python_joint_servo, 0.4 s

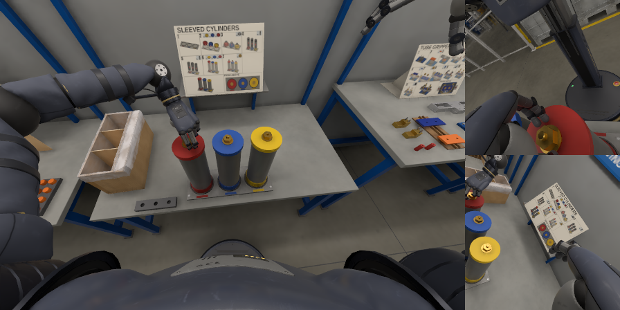R joints 129 66 -95 84 -62 88 160, 502 -360 1367, -1 0 -100, 71 70 0, 96, tips 15 -32 111, 21 124 112, 4 125 112, -12 126 109, -30 121 88. L joints 95 39 -103 84 131 -86 -101, 483 163 1071, 0 1 -100, 77 64 0, 42, tips 15 -18 124, 24 -74 125, 6 -75 125, -10 -41 60, -22 -41 55. Torso joints 800. Base. Head 0 55. Camera 123 0 1501, 57 0 -82, 0 -100 0
right.servo_j([2.253, 1.155, -1.660, 1.464, -1.086, 1.533, 2.794])
right.gripper.move(0.096)
right.move_thumb(0.015, -0.032, 0.111)
right.move_index(0.021, 0.124, 0.112)
right.move_middle(0.004, 0.125, 0.112)
right.move_ring(-0.012, 0.126, 0.109)
right.move_little(-0.030, 0.121, 0.088)
left.servo_j([1.653, 0.673, -1.803, 1.460, 2.294, -1.501, -1.759])
left.gripper.move(0.042)
left.move_thumb(0.015, -0.018, 0.124)
left.move_index(0.024, -0.074, 0.125)
left.move_middle(0.006, -0.075, 0.125)
left.move_ring(-0.010, -0.041, 0.060)
left.move_little(-0.022, -0.041, 0.055)
torso.move(0.800)
base.move(0.000, 0.000, 0.000)
head.move(-0.001, 0.960)

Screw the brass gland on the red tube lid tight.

right.servo_j([2.253, 1.156, -1.660, 1.464, -1.086, 1.532, 2.793])
right.move_little(-0.029, 0.122, 0.088)
left.servo_j([1.754, 0.920, -1.917, 1.781, 2.176, -0.933, -0.998])
left.move_thumb(0.015, -0.019, 0.124)
left.move_index(0.024, -0.075, 0.125)
left.move_middle(0.006, -0.076, 0.125)
left.move_ring(-0.010, -0.040, 0.065)
left.move_little(-0.022, -0.039, 0.059)
